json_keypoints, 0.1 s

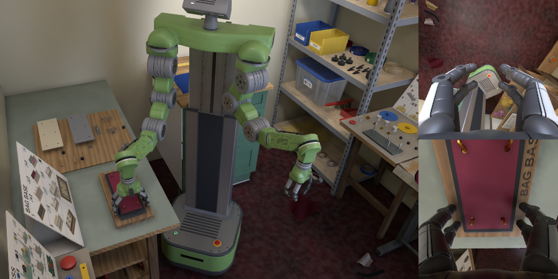R 524 -188 861, -2 -3 -100, -65 76 -1, 113, tips 18 -65 147, 18 64 147, -18 64 147, -18 -64 147. L 326 472 944, 0 0 -100, 85 -52 0, 40, tips 18 28 147, 18 -28 146, -18 -28 146, -18 28 146. Base. Camera 1493 362 2031, -78 -18 -60, -26 97 4
{"right": {"points": [526.8, -184.7, 980.7, 567.4, -238.5, 861.3, 481.3, -137.6, 860.3], "thumb": [18.3, -65.1, 146.6], "index": [18.4, 63.6, 147.2], "middle": [-18.4, 64.0, 147.1], "ring": [-18.4, -64.3, 146.8]}, "left": {"points": [325.2, 472.1, 1064.5, 351.0, 456.4, 944.6, 300.3, 487.6, 944.4], "thumb": [18.4, 27.6, 146.9], "index": [18.4, -27.9, 146.1], "middle": [-18.4, -27.9, 146.1], "ring": [-18.4, 27.9, 146.1]}, "base": [0.0, 0.0, 0.000]}

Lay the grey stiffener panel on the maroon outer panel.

{"right": {"points": [525.8, -185.2, 991.1, 566.6, -239.3, 871.7, 480.1, -137.7, 870.6], "index": [18.4, 64.4, 146.3], "middle": [-18.4, 63.8, 147.0], "ring": [-18.4, -64.2, 146.8]}, "left": {"points": [325.2, 471.9, 1064.5, 351.1, 456.2, 944.6, 300.2, 487.5, 944.5], "index": [18.4, -28.2, 146.2], "middle": [-18.4, -28.2, 146.2], "ring": [-18.4, 28.3, 146.2]}}
